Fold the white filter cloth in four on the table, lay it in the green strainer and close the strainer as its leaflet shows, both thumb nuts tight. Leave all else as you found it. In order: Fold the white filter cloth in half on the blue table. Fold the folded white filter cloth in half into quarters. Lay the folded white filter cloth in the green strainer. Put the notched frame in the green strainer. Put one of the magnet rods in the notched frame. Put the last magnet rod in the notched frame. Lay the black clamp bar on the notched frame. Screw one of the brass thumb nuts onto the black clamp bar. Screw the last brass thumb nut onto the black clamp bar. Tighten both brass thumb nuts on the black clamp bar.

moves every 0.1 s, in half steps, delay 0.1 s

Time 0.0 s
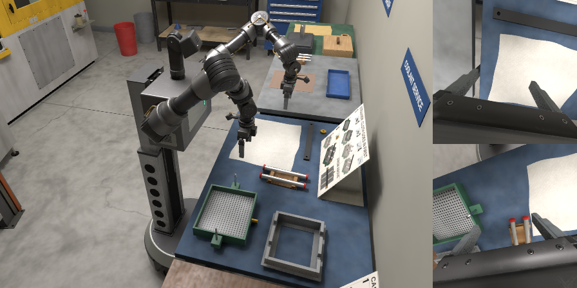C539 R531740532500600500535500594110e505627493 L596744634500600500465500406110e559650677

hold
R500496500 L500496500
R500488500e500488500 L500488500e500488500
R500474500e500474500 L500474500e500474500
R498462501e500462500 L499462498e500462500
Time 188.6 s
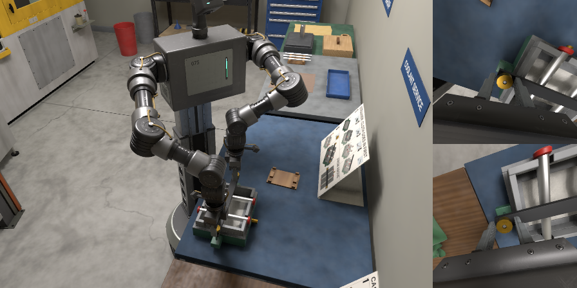C539 R497758437501600500524499597040e445663457 L518758507500600501499501400040e570657514

R501498502500386500500 L500500500499386498500
R498498501500386500500 L500500500498384501500
R500498500499388498500e512470500 L500500500498386501500e508518505
R500500500499388498500 L498500501500388500500e497498499
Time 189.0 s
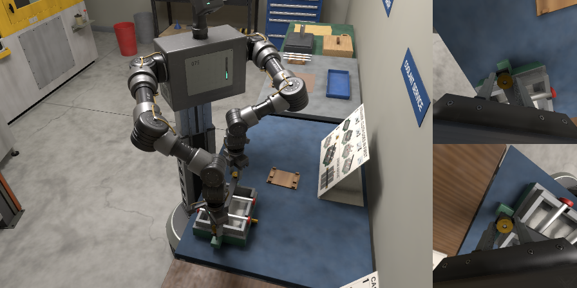C539 R497758437500600500446500584040e448657457 L519758507500600500572500430040e572662515

R500500500499386498500 L500500500499388498500
R498500501498410501500e503494501 L500500500499410498500e500502500
R500500500498452501500 L498500501500452500500
hold
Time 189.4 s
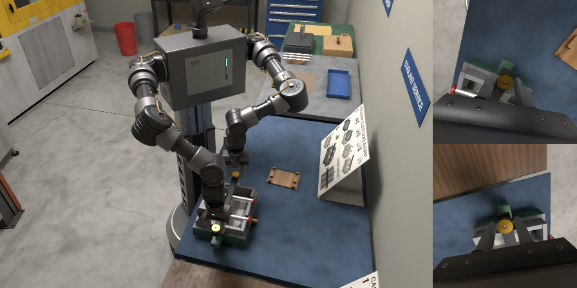C539 R497758437501600500403501525040e450652457 L518758507500600500600500497040e572663515

R500500500 L500500500
R501500502500502500460 L501500502500500500460
L501500502
hold
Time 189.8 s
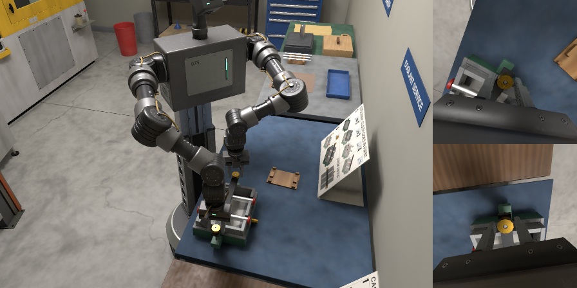C539 R497758437500600500402501519040e450653457 L518758507500600500600500504040e572663515

hold
R502498499
hold
R502498499500524500500 L500500500500524500500
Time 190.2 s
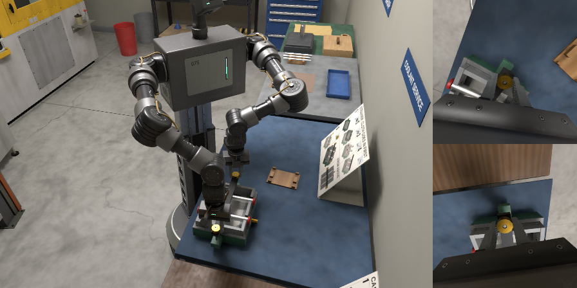C539 R497758437500600500402500520031e450653457 L518758508500600500600500504031e573663515

R502498499502566499500 L500500500500568500500
R500498500502602499500 L500500500500602500500
R500498500500616500500 L500500500500614500500
R503500501500616500500 L500500500502616499500
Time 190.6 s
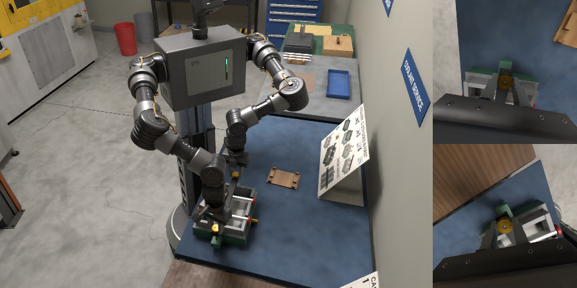C539 R497758437501600501423500563030e448656457 L518758507500600500590500456029e572661515

R501500502500614500500e491524501 L501500502502616499500e486472492
R500500500500616500500 L501500502500616500500
R499500498500616500500 L500498500500616500500
R500500500502616499500 L500498500500616500500
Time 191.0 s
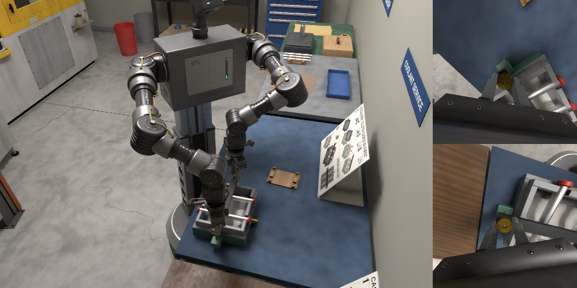C539 R497758437501600500492500600030e446661457 L519758507500600500531500405030e569656514

R500500500500616500500 L500498500501616502500e484470493
R500500500501616502500 L500498500500616500500e492486498
R501500502503614501500e503506501 L501498502500616500500
R501500502502614499500 L498500501501616502500
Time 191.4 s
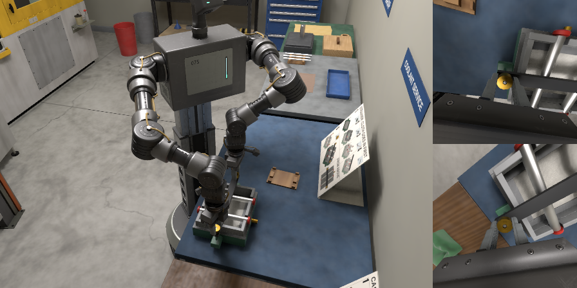C539 R497758437500600500566500575029e444667457 L518758507501600500454500411029e567652513

R501500502502616499500 L500500500503618501500
R499500503502594499500e498516501 L500500500500594500500
R499500503502550499500 L500498500500550500500
R501500502
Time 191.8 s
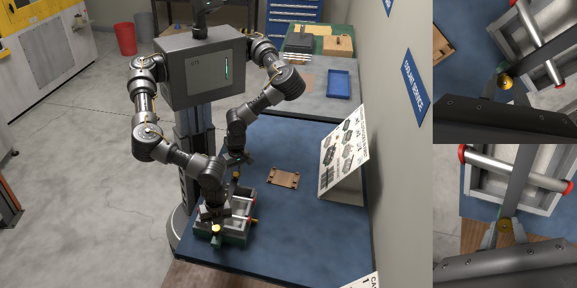C539 R497758437501600500599499516030e444669457 L519758507500600500408500462030e565648513

hold
L500498500
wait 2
R501500502500498500511 L500498500500498500511
hold
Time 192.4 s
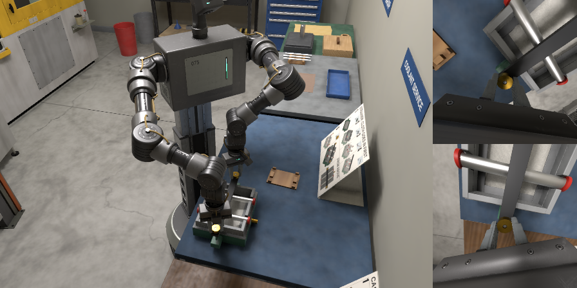C539 R497758437500600500599500513029e444669458 L518758507500600500406500465029e565648513

hold
hold
R500500500
hold
R499500498500478500500 L500500500500478500500
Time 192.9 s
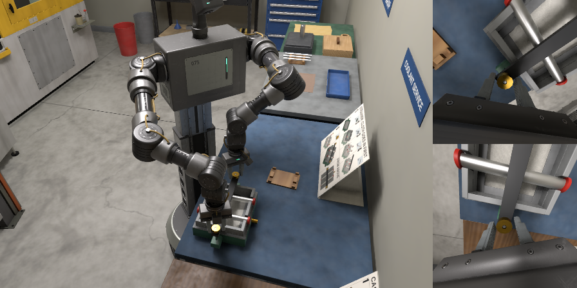C539 R497758437500600500599500514040e444669458 L519758507500600500407500464040e565648513

R500500500500440500500 L500500500500438500500
R500500500499408498500 L500500500500408500500
R501498502499396498500 L501500502500396500500
R500498500500396500500e510472497 L501500502500396500500
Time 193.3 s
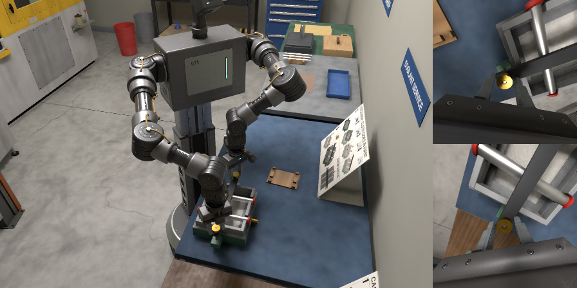C539 R497758437501600500587499549040e444667457 L518758507500600500426500432040e567650513

R500500500498394501500 L498500501499396498500
R500498500498394501500 L498500501499394498500
R501500502500394500500 L498500501500394500500
R501498502500396500500 L500500500500396500500
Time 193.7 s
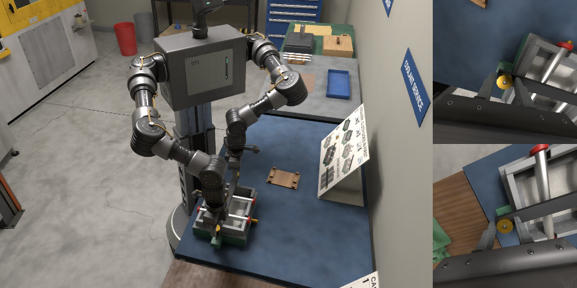C539 R497758437500600500531500595040e446662457 L518758507500600500491500400040e569655514

R500500500500396500500e507476500 L500500500500396500500
R500498500499396498500 L500500500499394498500
R500500500500394500500 L500500500499394498500
R500498500500396500500e517472501 L500500500500396500500
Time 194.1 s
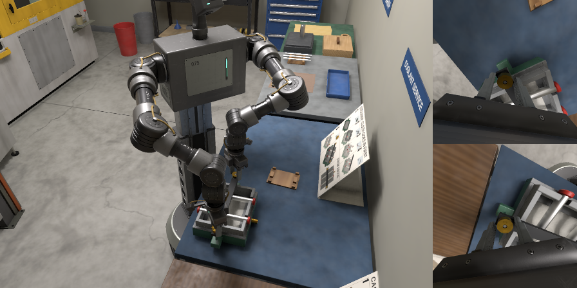C539 R497758437501600500459500591040e447658457 L519758507500600501561500421040e572661515

R500500500499394498500 L501500502500394500500e501504502
R500500500499394498500e507484500 L501500502499394498500e499492498
R498500501498394501500 L500500500499396498500
R498498501498418501500e503496501 L497500499500416500500
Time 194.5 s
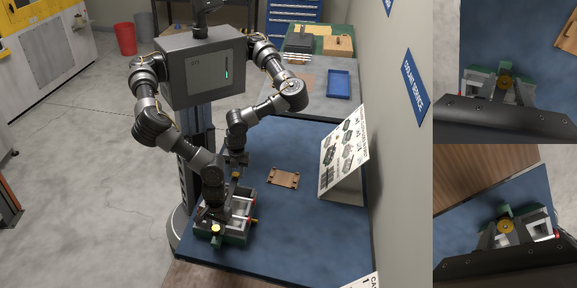C539 R497758437501600501408500539040e450653457 L519758508500600501599500483040e572662515

R500498500500458500500 L500500500500456500500
hold
hold
R501500502500500500460 L500500500500502500460
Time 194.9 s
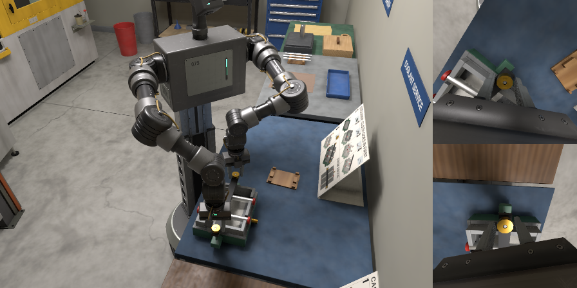C539 R497758437500600501400500502040e450653457 L519758507500600501598500521040e573664515

hold
hold
hold
hold
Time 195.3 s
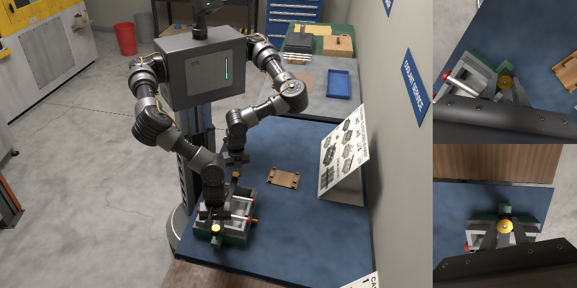C539 R497758437500600501400500502030e450653457 L519758507500600501598500520030e573664515

hold
R502500499499524498500 L500500500500522500500
R502500499499562498500 L500500500500562500500
R503500501500596500500 L498500501500596500500e490476495
R503500501502608499500 L498500501500608500500
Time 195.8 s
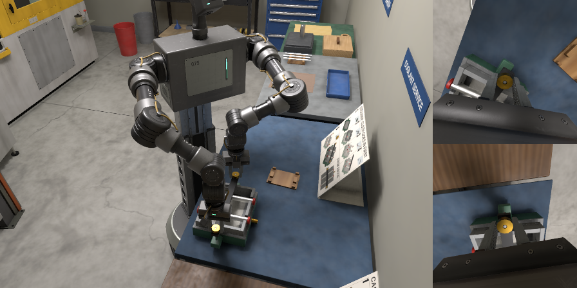C539 R497758437500600500404500527032e449654457 L519758507500600500600500495032e573663515

R503500501501610497500 L498500501500610500500
R502500499499608498500 L498500501500606500500
R502500499500610500500 L498498501500606500500
R500500500502610499500e493520500 L501498502500608500500
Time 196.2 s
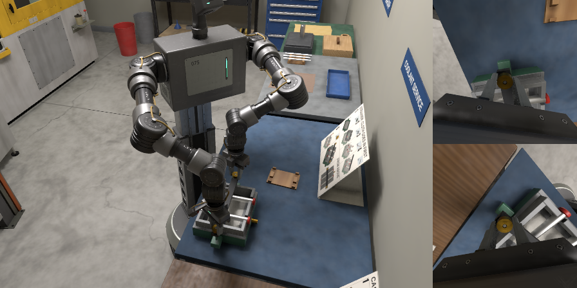C539 R497758437500600500448500585032e447659457 L518758507500600500570500429032e571659514

R500500500499608498500 L501498502500608500500
R499500498500608500500 L500498500502608499500e480470494
R500500500502608499500 L498498501502608499500
R498500501502608499500 L498500501500608500500e488484496
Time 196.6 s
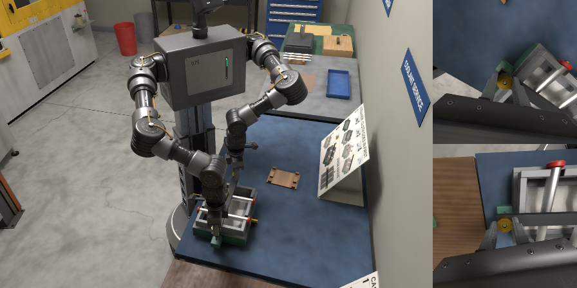C539 R497758437500600500520500598031e445663457 L519758507500600501503501400031e568654513

R498502501500608500500e498510501 L498500501500608500500e500498500
R498502501501608502500 L500500500501608502500
R501500502503608501500e499510503 L502500499501608502500
R501500502502608499500 L502500499500608500500
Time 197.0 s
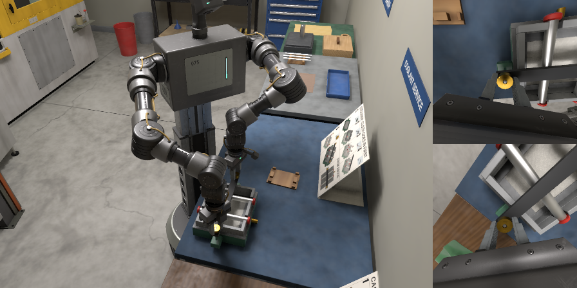C539 R497758437500600500581500558031e444667457 L518758507500600500434500425032e567652513

R501500502502586499500 L500498500502586499500
R501500502502546499500 L500498500500546500500
hold
hold
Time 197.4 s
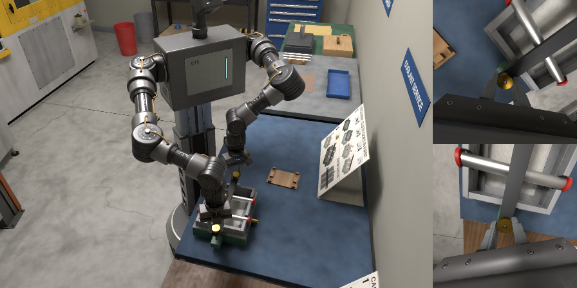C539 R497758437500600500599500514029e444669458 L518758508500600500407500464030e565648513

hold
hold
R501500502500498500517 L500498500500500500517
hold
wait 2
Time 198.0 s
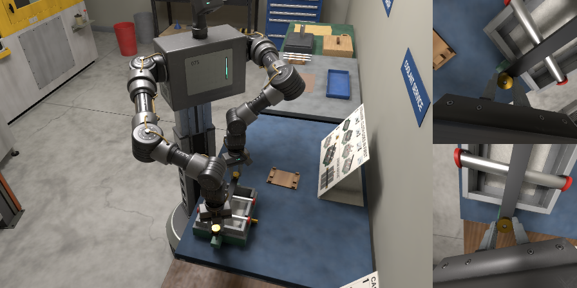C539 R497758437500600500599500514039e444670458 L518758508500600500407500464029e565648513

hold
hold
R500484500e498484497 L500486500
R500456500e493456492 L500458500
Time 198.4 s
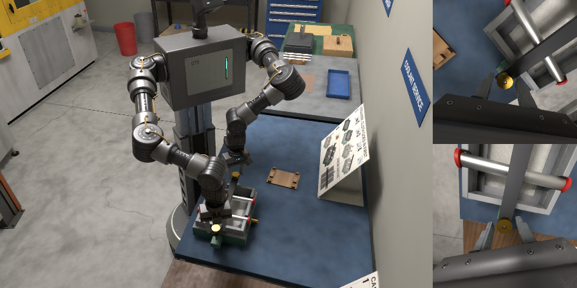C539 R497758437500600500599500514046e444670458 L518758507500600500407500464046e565648513

R497436507499498498505e486438488 L502438508500500500505
R488434519500492500500e479432489 L505434523
R479442534500482500514e469434491 L509442539500500500514
R472448547500474500500e463434492 L513448553
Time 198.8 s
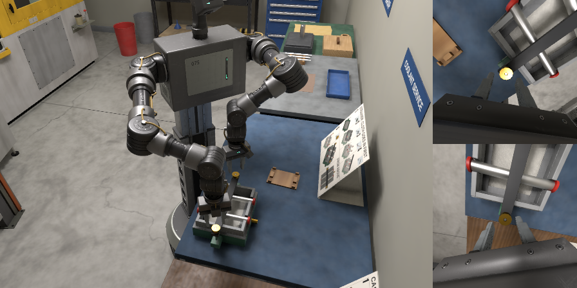C539 R496747438501600500599499517046e441659456 L519747509500600500407500464049e567639514

R466454556500470500510 L517454562502500499510
R464456559500470500500e461442500 L519456566
R471468548501476502500e472452500 L516468553
R485482525 L509482527
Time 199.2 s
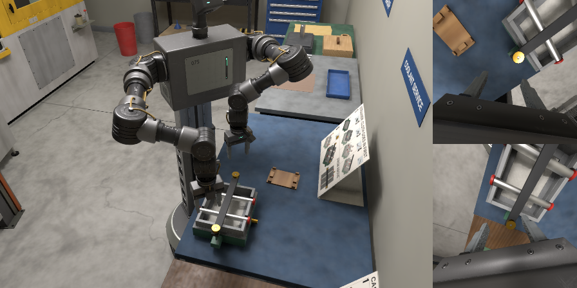C539 R490738449501600499593499535070e433647455 L522737521500600500407500464070e570630516

R499494505503496501500
hold
hold
hold
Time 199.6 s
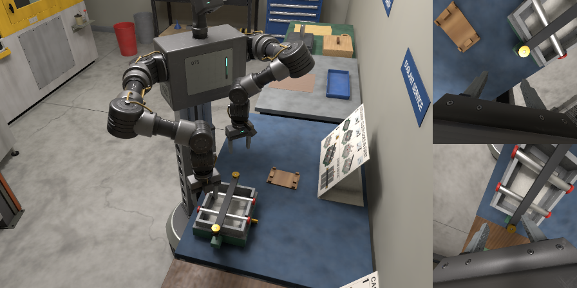C539 R488735452500600500591500541070e431644455 L523735524501600500407501464070e571628517

hold
L498500504
R499498503 L498500504
hold
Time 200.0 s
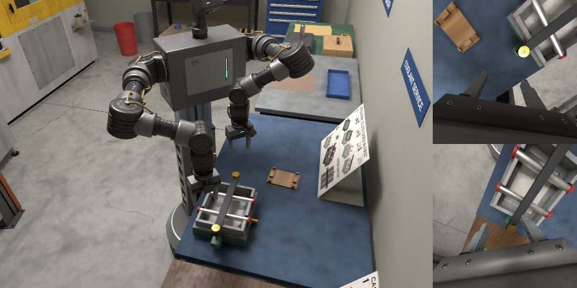C539 R488735452500600500591499541070e431644455 L523735524501600501407501464070e571628517

R500500500
hold
hold
hold
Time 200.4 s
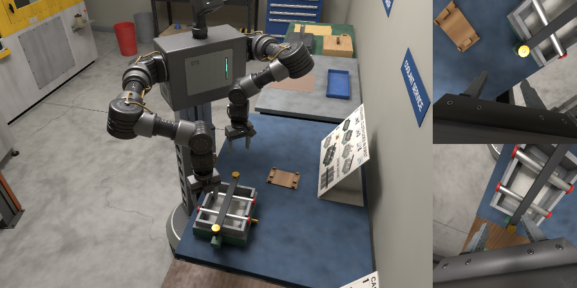C539 R488735452500600501591499541070e431644455 L523735524501600501407501464070e571628517

hold
hold
hold
hold
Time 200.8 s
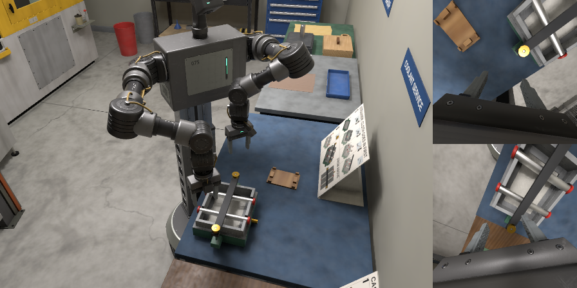C539 R488735452500600500591499541070e431644455 L523735525501600501407501464070e571628517

hold
hold
hold
hold
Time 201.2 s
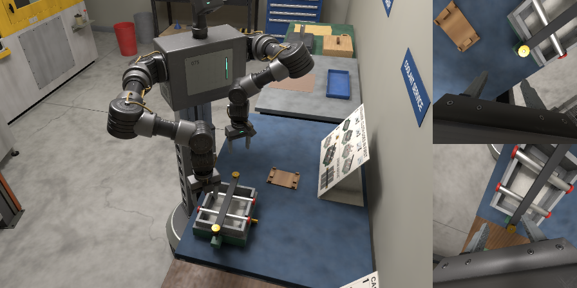C539 R488735452500600500591499541070e431644455 L523735525501600501407501464070e571628517

done
